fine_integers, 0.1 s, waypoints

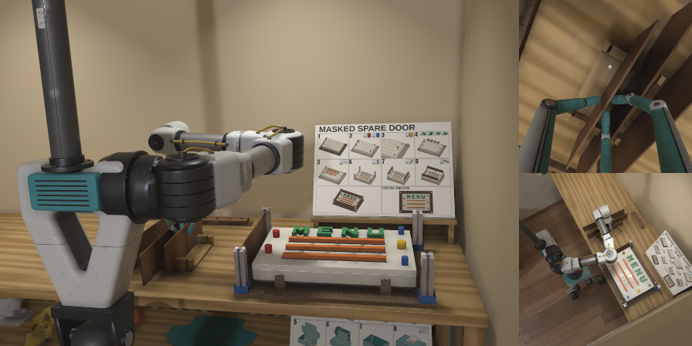R 545 26 84, 0 0 -100, 0 100 0, 22, tips 0 -17 199, 15 9 199, -15 9 199. Base. Camera -775 -545 609, 94 23 -25, 22 -97 -6
54515,2555,8443,53,-31397,-35,2160,0,-1717,19881,1484,879,19930,-1465,900,19911,0,0,0

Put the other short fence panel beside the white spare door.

54537,2555,8374,61,-31516,58,1466,0,-1416,19881,1068,671,19929,-1165,700,19911,4,-4,0
